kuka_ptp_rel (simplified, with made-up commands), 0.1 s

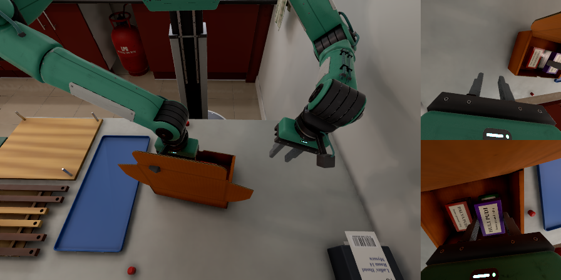R joints 78 15 -112 84 -100 65 -91, 565 -25 80, -2 0 -100, -28 -96 1, 55. L joints 39 36 -39 91 62 -99 19, 601 261 160, -6 -20 -98, -26 -95 20, 35. Torso joints 785. Base. Camera 868 49 619, -58 4 -81, 6 100 0

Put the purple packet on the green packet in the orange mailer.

R: PTP_REL {A1 -0.69, A2 -0.29, A3 -0.26, A4 -0.82, A5 -0.35, A6 -0.54, A7 -0.21}
R: GRIP(51.9)
